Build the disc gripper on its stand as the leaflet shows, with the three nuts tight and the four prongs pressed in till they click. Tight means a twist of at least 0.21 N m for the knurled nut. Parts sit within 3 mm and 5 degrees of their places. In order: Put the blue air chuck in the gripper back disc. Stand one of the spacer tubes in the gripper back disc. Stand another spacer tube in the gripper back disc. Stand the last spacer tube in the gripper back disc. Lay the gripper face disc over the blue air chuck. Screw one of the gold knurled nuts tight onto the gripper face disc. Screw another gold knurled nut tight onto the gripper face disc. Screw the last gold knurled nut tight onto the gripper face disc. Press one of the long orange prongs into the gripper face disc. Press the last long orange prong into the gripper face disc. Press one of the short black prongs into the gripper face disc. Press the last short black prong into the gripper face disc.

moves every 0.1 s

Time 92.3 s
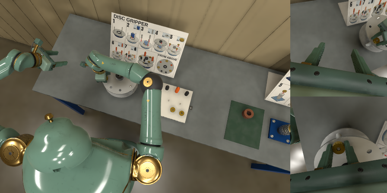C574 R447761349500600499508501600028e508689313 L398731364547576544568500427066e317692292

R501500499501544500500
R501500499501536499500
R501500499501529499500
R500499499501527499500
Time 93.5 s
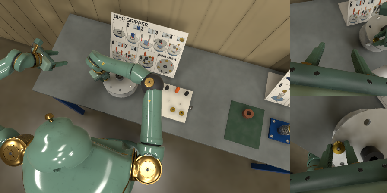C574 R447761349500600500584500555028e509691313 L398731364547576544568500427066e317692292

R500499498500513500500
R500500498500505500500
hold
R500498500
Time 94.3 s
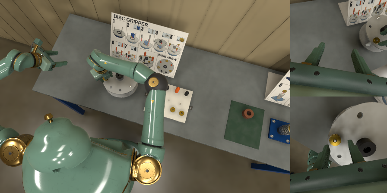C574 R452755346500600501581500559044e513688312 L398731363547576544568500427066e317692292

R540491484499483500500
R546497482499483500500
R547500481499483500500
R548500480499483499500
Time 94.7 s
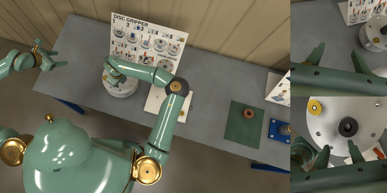C574 R472754339500600501563500578044e532683307 L398731363547576544568500427066e317692292

R548500480499483499500
R548499480499483500500
R548500480499483500500
R548500481499484499500
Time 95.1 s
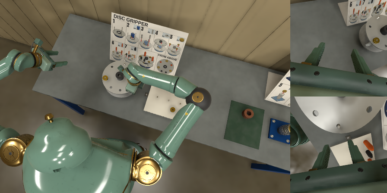C574 R493754330500600501541499591044e551681295 L398731363547576544568500427066e317692292

R547500481499483499500
R547500481499483500500
R547502480499483500500
R547506480499483499500
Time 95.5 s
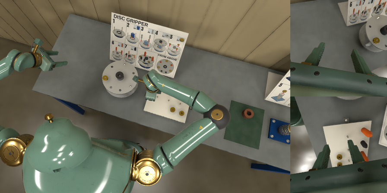C574 R513754322500600501516499599044e566682279 L398731363547576544568500427066e317692292

R545511482499482499500
R542516483499482500500
R539523484499482500500
R536528485499482499500e515521471 Le500500499
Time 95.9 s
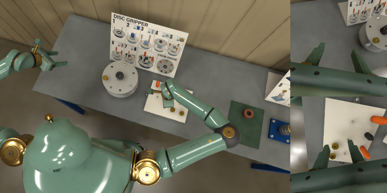C574 R531763315499600500489500599044e576687263 L398731363547576544568500427066e317692292

R532533487500482499500e511524475
R527535489500484500500e507522481
R520528491500488500500e505513486
R513519494500492499500e502509493
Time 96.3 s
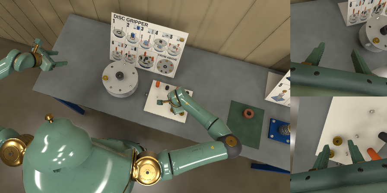C574 R542776310500600500467500595044e580696254 L399731363547576544568500427066e317691292

R506510497500496499500e501505497
hold
hold
hold
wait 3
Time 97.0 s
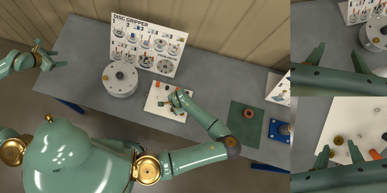C574 R543778310501600500465500594044e580697254 L398731363547576544568500427066e317691292

R499499500
hold
R500500500
hold
hold
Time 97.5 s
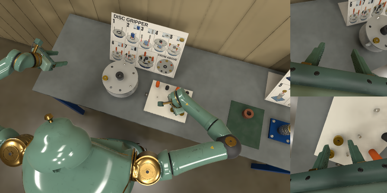C574 R543778310501600500465500594044e580697254 L398731363547576544568500427066e317691292

R500504499
R501510499
R501517499e500508502
R501521500e499512504
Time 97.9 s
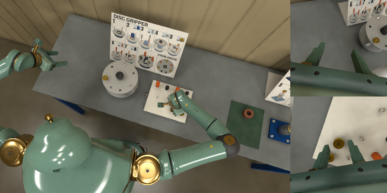C574 R543784310501600500466500594044e580699255 L398731363547576544568500427066e317691292

R501518500e499508504
R500512499500500501500
hold
R500501499
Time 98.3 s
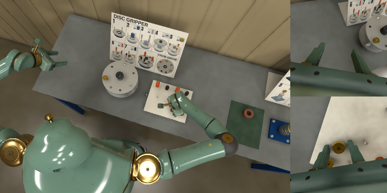C574 R543788310500600500466500594044e579701256 L398731363547576544568500427066e317692292

hold
R500500500500500500476
hold
hold
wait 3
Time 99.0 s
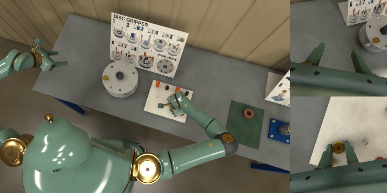C574 R543788310500600500466500594028e579701256 L398731363547576544568500427066e317692292

R498493501500499500500
R494486505500497500500
R484482515500493500500
R474480524500489500500
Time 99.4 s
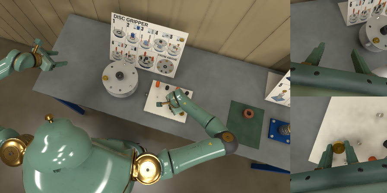C574 R540783313500600500460500592028e578699259 L399731363547576544568500427066e317692292

R469480528500486500500
R467480530500485500500
R467480530500486500500
R468480529500486500500
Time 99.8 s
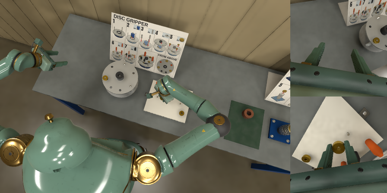C574 R525774326500600500442500581028e571695276 L398731363547576544568500427066e317691292

R468480529501486500500
R467480529501486500500
R468480529500486500500
R468480529500486501500
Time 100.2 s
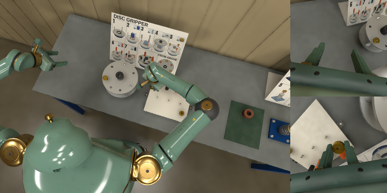C574 R511766339500600500425500566028e559691290 L398731363547576544568500427066e317691292

R468480529501485501500
R467479529501485500500
R467480529500486500500
R468481530500486500500
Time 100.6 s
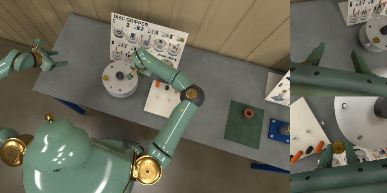C574 R496757352500600499412500548028e545686301 L398731363547576544568500427066e317691292

R467483531501486500500
R466487531501485500500
R466494530501485500500
R468500529501487500500
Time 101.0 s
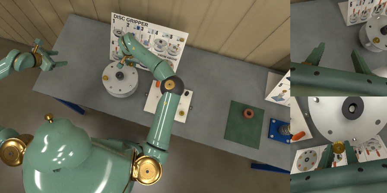C574 R482752366500600499404500527028e525686310 L398731363547576544568500427066e317691292

R475503522501490500500
R484504515501493500500
R493502507501496500500
hold
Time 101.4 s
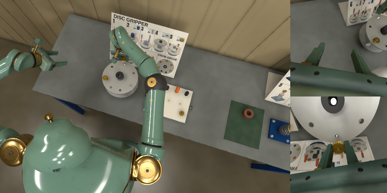C574 R473753373500600500401500515028e512689313 L398731364547576544568500427066e317692292

hold
hold
hold
hold
R500502496
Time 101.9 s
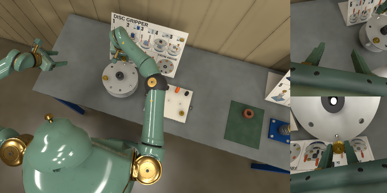C574 R473753373500600500401500515028e512689313 L398731363547576544568500427066e317692292

R500504492
R500506492
R500506493
R500506495
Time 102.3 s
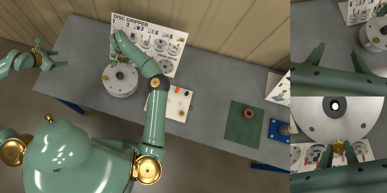C574 R473756370500600500401500516028e515689312 L398731363547576544568500427066e317692292

R500505498
R500506500
R500506500
R500507499
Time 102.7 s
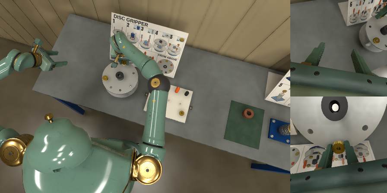C574 R473759370500600500401500516028e515691313 L398731363547576544568500427066e317692292

R500507499
R500504499
R500502499
hold
hold
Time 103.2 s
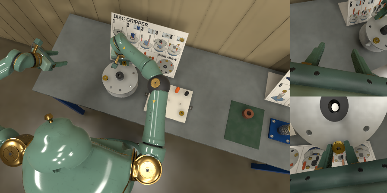C574 R473760370500600500401500516028e515692313 L398731363547576544568500427066e317692292

R500502499500523500500
R500502499500546500500
R500502499500553500500
R500502499501554500500
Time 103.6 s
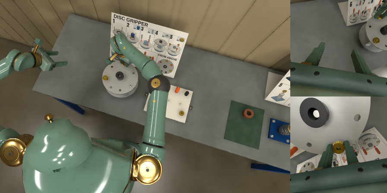C574 R473760370499600500423500564028e515692313 L398731363547576544568500427066e317692292

R500502499501554499500
R500502499500554500500
R499502499500554500500
R499502499500554500500
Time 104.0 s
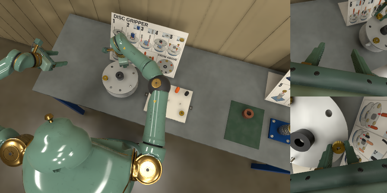C574 R473760370500600500495500600028e516693313 L398731363547576544568500427066e317692292

R499501499501554500500
R500501499501554500500
R500501499501554500500
R499501499501554500500
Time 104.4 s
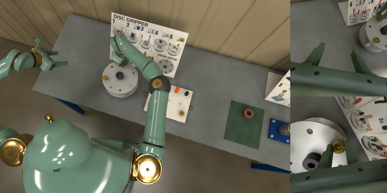C574 R473760370499600500569501572028e516694313 L398731363547576544568500427066e317692292

R499501500501554499500
R499501500501554499500
R499501500501554500500
R499501499501554500500
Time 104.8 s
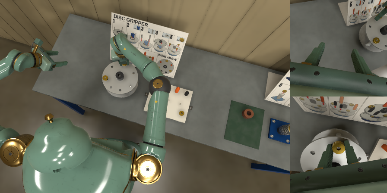C574 R473760370499600500600501499028e517696313 L398731363547576544568500427066e317692292

R499501499501554499500
R499501499500553499500
R499501499500554500500
R499501499500554500500
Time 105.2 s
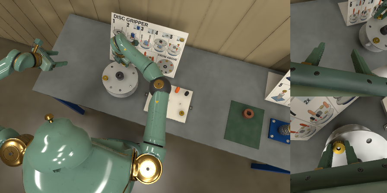C574 R473760370499600500567501426028e517698313 L398731363547576544568500427066e317692292

R499501499500554500500
R499501500501553500500
R499500500500554499500
R499500500500554500500
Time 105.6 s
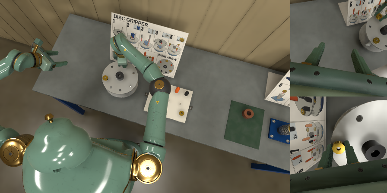C574 R473760370500600500492500400028e517699313 L398731363547576544568500427066e317692292

R499500500501554500500
R499500500501554500500
R499500500501554500500
R499500500501550500500
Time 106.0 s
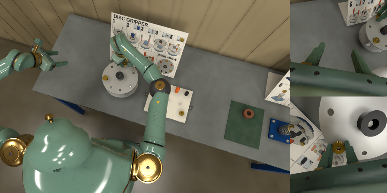C574 R474761370500600499421499438028e517702313 L399731363547576544568500427066e317692292

R499500500501531500500
hold
hold
hold
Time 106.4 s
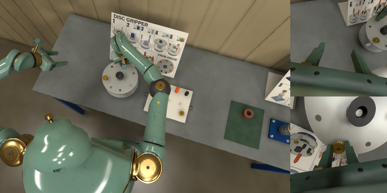C574 R474761370499600499408499462028e517703313 L399731363547576544568500427066e317692292

R499500500501500500510
hold
hold
hold
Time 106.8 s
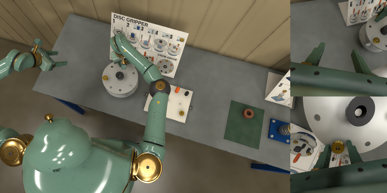C574 R473761370499600500408499462038e517703313 L398731363547576544568500427066e317692292

R500500499500488500500
R500500499500466500500
R500499499500451500500
R501499500500446500500
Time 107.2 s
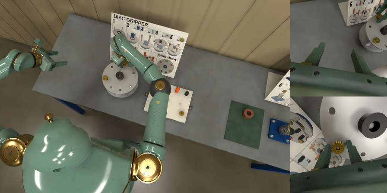C574 R473761370499600500441500419038e518701313 L398731363547576544568500427066e317692292

R501499500499446499500
R500499499499447500500
R499499499500446500500
R500500500500446500500
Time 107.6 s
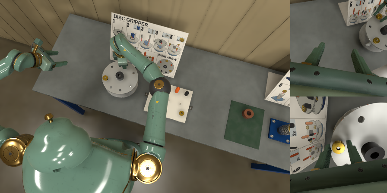C574 R473761370500600500519500402038e517699313 L398731363547576544568500427066e317692292

R500499500499447500500
R500499499499446500500
R500499499500446500500
R501499500500447501500
